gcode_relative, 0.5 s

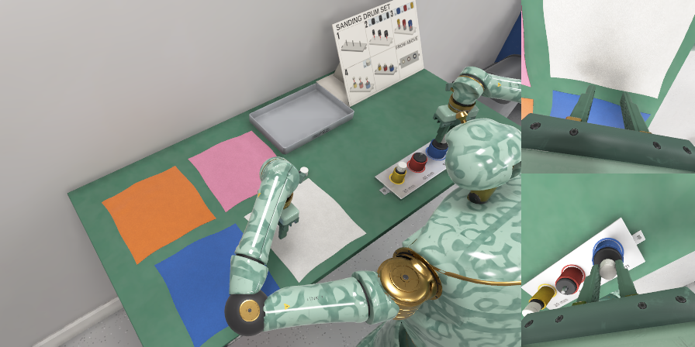R 419 -318 87, 0 0 -100, -35 -94 0, 25. L 459 315 82, 0 -1 -100, -100 0 0, 42. Base. Camera 27 675 958, 53 -38 -76, -58 -82 0

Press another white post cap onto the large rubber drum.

T1 G91 G1 X-0.1 Y-0.1 Z-11.9 A0.0 B0.0 C0.0 S15.0
